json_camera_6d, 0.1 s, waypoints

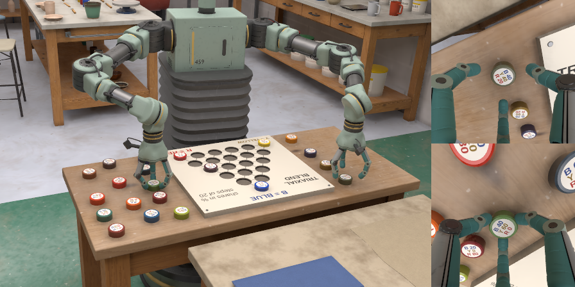R -195 124 1705, -3 91 42, 79 -23 57, 40, tips 0 -28 146, 25 14 145, -24 14 146. L 429 90 1780, -3 91 42, -84 20 -50, 79, tips 0 48 147, 41 -23 146, -41 -23 146. Base. Camera 853, 4 -91 -42
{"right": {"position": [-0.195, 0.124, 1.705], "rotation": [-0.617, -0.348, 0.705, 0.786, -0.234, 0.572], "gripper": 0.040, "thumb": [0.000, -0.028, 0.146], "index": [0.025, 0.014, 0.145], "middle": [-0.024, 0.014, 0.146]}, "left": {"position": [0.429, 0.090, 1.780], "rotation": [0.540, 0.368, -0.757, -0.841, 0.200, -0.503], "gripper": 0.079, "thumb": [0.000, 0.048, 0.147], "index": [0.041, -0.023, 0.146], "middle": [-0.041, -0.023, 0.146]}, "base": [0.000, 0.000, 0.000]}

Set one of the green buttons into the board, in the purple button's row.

{"right": {"position": [-0.186, 0.103, 1.700], "rotation": [-0.618, -0.348, 0.705, 0.786, -0.235, 0.572], "gripper": 0.025, "thumb": [0.000, -0.014, 0.141], "index": [0.008, 0.004, 0.138], "middle": [-0.007, 0.004, 0.138]}, "left": {"position": [0.430, 0.091, 1.781], "rotation": [0.534, 0.371, -0.760, -0.845, 0.196, -0.497], "gripper": 0.079, "thumb": [0.000, 0.048, 0.147], "index": [0.041, -0.023, 0.147], "middle": [-0.041, -0.023, 0.147]}, "base": [0.000, 0.000, 0.000]}
